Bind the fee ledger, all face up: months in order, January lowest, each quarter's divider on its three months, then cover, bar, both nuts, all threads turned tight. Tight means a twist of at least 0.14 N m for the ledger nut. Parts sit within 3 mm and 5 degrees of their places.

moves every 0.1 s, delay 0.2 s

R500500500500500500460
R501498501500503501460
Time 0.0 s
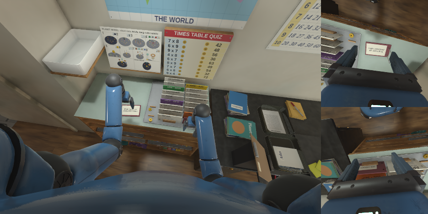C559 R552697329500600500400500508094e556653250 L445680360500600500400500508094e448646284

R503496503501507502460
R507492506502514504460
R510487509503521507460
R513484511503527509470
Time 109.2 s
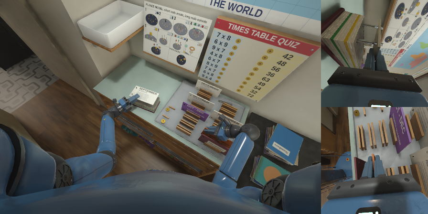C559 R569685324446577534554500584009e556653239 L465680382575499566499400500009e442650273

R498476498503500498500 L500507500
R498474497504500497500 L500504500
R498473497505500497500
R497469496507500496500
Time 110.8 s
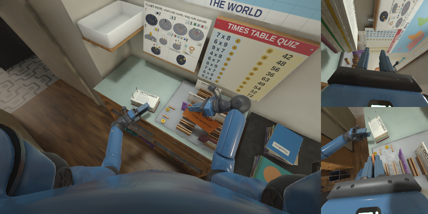C558 R535646343427561529554527580009e561651261 L486673360583475550488405471032e448652262

R462484529490502516500 L521472485526514492500
R465485527490502514500 L521472485524513492500
R468488524492502512500 L522473487520511493500
R475494517495501509500 L525476491514507496500
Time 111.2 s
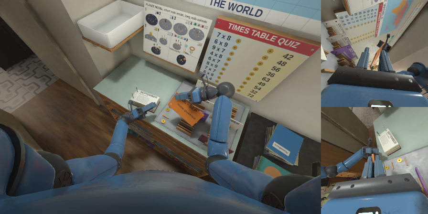C559 R520640354416549523548548573009e561648270 L494663355586453521471422444032e448650273

R484498510497501505500 L526479495507504498500
R491500504 L521484497503502499500
R496500501 L514490498501501500468
R498501500 L506495499
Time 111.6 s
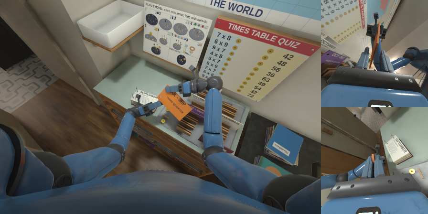C559 R508637362410539520542561568009e558646277 L506651351583444499458439433032e452648279

hold
hold
hold
hold
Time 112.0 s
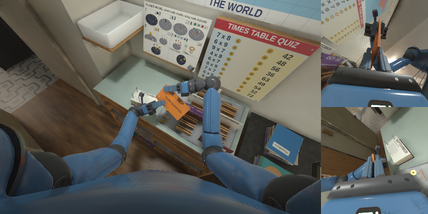C559 R507637362410539520542561568009e558646277 L509649350583444499458439433009e453648279

hold
hold
R501500500500500500520 L500500500
hold
hold
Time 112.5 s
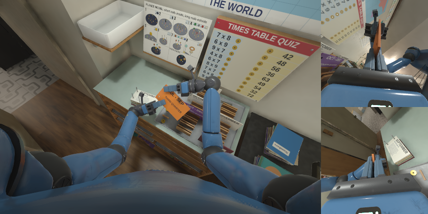C559 R507638362410539520542561568009e558646277 L509649350583444499458439433009e452648279

hold
hold
hold
hold
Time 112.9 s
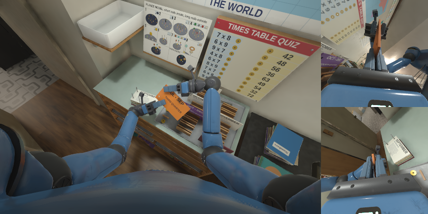C559 R507638362410539520542561568021e558646277 L509649350583444499458439433009e452648279

hold
R503498499 L499501500
R508495497 L496502500
R517495498500500499500 L490505502498499501500
R527498500501499497500 L482510506495497502500
